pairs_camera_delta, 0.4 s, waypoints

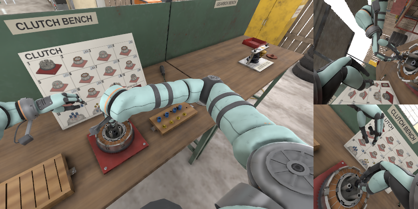R -167 66 503, -5 69 72, -59 -60 53, 6, tips 13 29 104, 20 49 105, 6 46 105. L -276 0 481, 38 9 92, -74 62 25, 5, tips 13 -27 105, 13 -52 106, 6 -37 62. Base. Head -29 41. Camera 550, 5 -70 -71

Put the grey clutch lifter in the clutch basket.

R: position x=+0 y=+10 z=+11 grip=-6 thumb thumb_x=+1 thumb_y=+9 thumb_z=-3 index index_x=-1 index_y=-5 index_z=-2 middle middle_x=+0 middle_y=-3 middle_z=-1 | L: position x=+0 y=+0 z=+0 rotation rx=+0.0 ry=+0.0 rz=+0.0 grip=+1 thumb thumb_x=+0 thumb_y=+0 thumb_z=+0 index index_x=+0 index_y=+0 index_z=+0 middle middle_x=+0 middle_y=+0 middle_z=+0 | base forward=+0 left=+0 turn_left=+0.0
